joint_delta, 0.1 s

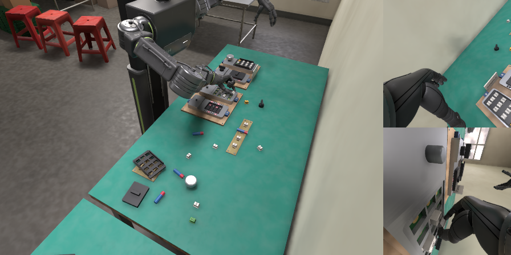R joints 80 10 -124 121 -11 -62 40, 383 114 42, 80 12 -59, -12 99 3, 12, tips 13 22 104, 13 57 105, 5 37 62, -9 34 56, -18 33 50. L joints -62 64 91 126 89 -81 10, 328 465 264, 0 0 -100, -100 0 0, 81, tips 13 10 103, 18 -89 104, 3 -90 105, -11 -90 102, -24 -88 86. Torso joints 695. Base. Camera 811 -768 763, -43 55 -72, 79 62 0

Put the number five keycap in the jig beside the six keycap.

R500500500500500500500495t500503500i500496500m499500500r500500500l500500500 B500500500
